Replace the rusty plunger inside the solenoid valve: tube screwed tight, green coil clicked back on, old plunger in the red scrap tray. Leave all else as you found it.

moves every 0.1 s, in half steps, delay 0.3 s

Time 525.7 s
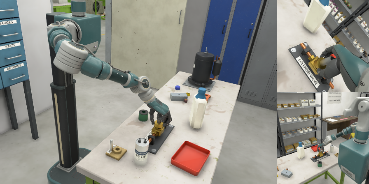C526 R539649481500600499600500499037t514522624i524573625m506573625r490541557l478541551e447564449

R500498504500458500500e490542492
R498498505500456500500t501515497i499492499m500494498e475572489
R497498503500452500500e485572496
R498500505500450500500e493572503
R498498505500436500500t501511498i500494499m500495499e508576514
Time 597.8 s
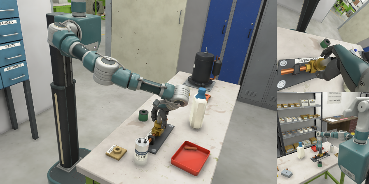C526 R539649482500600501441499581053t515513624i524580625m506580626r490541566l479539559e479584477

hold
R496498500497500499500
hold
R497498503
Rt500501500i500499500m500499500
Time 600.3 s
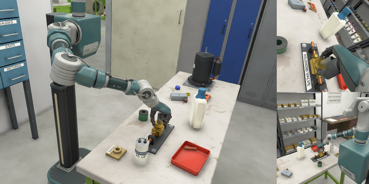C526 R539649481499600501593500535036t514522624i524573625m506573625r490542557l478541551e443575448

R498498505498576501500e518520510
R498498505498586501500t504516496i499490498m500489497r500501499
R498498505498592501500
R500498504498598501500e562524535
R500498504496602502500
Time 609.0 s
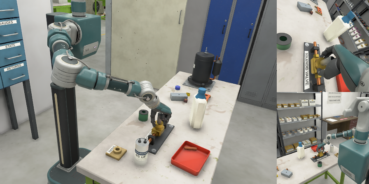C526 R538650481499600500588500547036t514522624i524573625m506574625r490540558l479540552e442577448

R498498505498570501500r499501499l500501499
R497496503498580501500e524524513
R497496503498588501500
R499498503498596501500e555522530
R499496503498600501500
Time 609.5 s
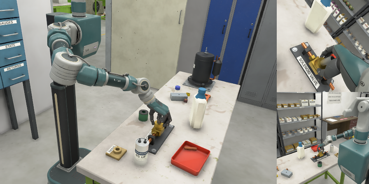C526 R538650481500600501600500490036t515522624i524573625m506574626r490541556l478542551e443575448

R499496503496602502500
R499498503496602502500e572524553
R499496503498602501500
R499496503498600501500
R498496501498600501500e559524561
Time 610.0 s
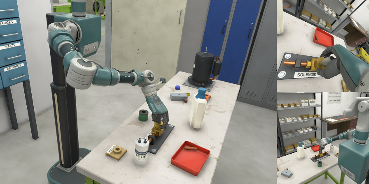C526 R538650481500600501555500416036t516522624i524574625m506573625r490542556l478542551e456582456

R498496501498584501500
R496496502498560501500e532504536
R496496502500534500500
R496496502500514500500
hold
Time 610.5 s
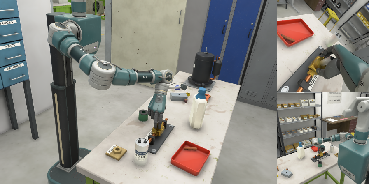C526 R538650481500600500463500407036t517522624i524573625m506573625r490542556l478542551e473589472

hold
Rt499512498i499494499m500494498r500501500
R498496501498496501500t500503500i500499500m500499500r500501500
R498496501498494501500t500499500i500501500m500501500r500499500
R499496503500486500500t500499500i500502500m500502500r500499500
R499498503500460500500t500499500i500502500m500502500
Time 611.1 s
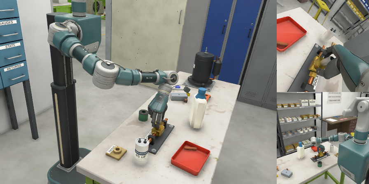C526 R538650481500600500453500412037t517521624i524573625m506572625r490542556l478542551e474589474

R499498503500432500500t499498500i500503500m500503500e472482462
R499498503502412499500t499494500i500506500m500506500r500499502l500499501
R499500503502402499500t498494499i500505500r500499504l501497503e448470443
R499500503500398500500t498496499r500499507l501497504
R497498503500396500500t499499500l501499505
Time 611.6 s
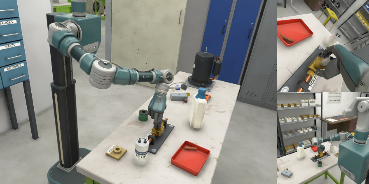C526 R538649481500600500480500402042t518518625i524575625m506575626r490542556l478542551e471586469

R498498505502396499500l500500504e425474446
R500498504502396499500r500500502l501499503
R499498503501396497500r500500502l500500502e437470463
R499500503501400497500r500500502l500500502
R499498503502416499500r500500502e473462484
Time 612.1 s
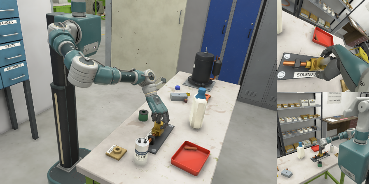C526 R538650481499600500569501427053t515513624i524580625m506580626r490540563l478539557e454579454

R501498502502434499500
R501496502502442499500
R498498501502444499500
R500498500499446498500
R501498502499448498500
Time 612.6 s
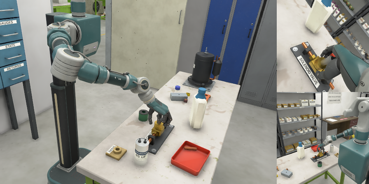C526 R538650481499600500600501508052t516513625i524580625m506580626r490540566l478539559e444569448

R500498504500448500500e497552503
R499498503500438500500e502576510
R496500502500424500500e516582521
R497500503500414500500
R500500504500406500500
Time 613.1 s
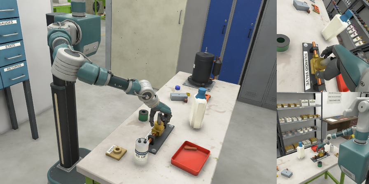C526 R539649481500600500586500551052t516513625i524580625m506580626r490540566l478539559e444573448

R502498504500398500500
R499500503500396500500
R497498503499396498500
R497498503497394499500e602480590
R498498501496398502500
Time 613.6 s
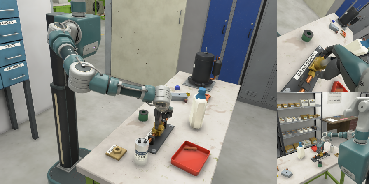C526 R538649481500600501511499599052t516513625i524580625m506580626r490540566l478539559e462586461

R500494500496418502500
R498496501496440502500
R497496499496468500500
R496496502497490499500
hold
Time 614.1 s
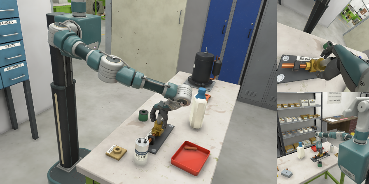C526 R539650482500600502436499577052t516513625i524580625m506580626r490540566l478539559e480584480

R496498502
Rt499503500i500497500m500496500
R497500503t499509500i500491500m500490500
R496500502498504501500t500512500i500488500m500488500
R495500502500518500500t500504499i499499500m500498499
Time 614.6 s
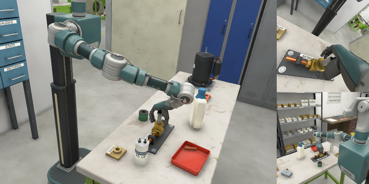C526 R538649481500600501426500567052t516513625i524580625m506580626r490540566l478539559e483583483

R495498504500536500500t501509498i499498499m500497498r500500498l501500498
R496498502500562500500t502516497i499495499m499494497r500500497e460502446
R497498503499582498500t503519496i499492498m499492497r500500497l501501497
R495498504499590498500t504518496i499492498m499490497r500500497
R495498504500592500500t505518496i499491498m500489497r500500497l501500498
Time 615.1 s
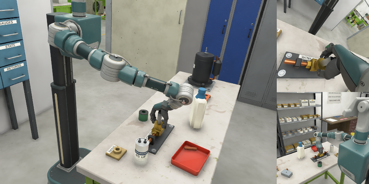C526 R539650481499600500440500580039t514520624i523573625m507573625r490540565l479539558e478584476

R500496504502592499500i499492499r500500497l500500498e417502434
R502496504501588497500t510518496i499493499r500500497l500500498
R501496502499572498500t515518497m498488497l500500498
R503496503499554498500t518518497r500501497l500501498
R501496502501530497500
